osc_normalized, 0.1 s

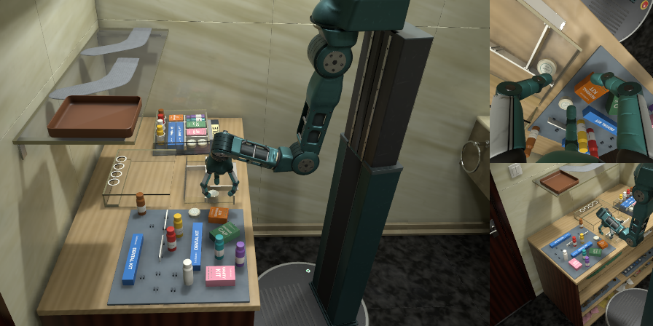R 367 -115 91, 1 -1 -100, 6 100 -1, 71, tips 0 -44 153, 38 22 153, -38 22 153. Base. Camera 592 1033 1014, -22 -79 -57, -97 24 4

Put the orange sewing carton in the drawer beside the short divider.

[-0.014, 0.098, -0.016, -0.005, -0.002, 0.093, -0.05, 0.000, 0.006, -0.002, 0.000, 0.000, 0.000, 0.009, -0.002, 0.003, 0.000, 0.000, 0.000]
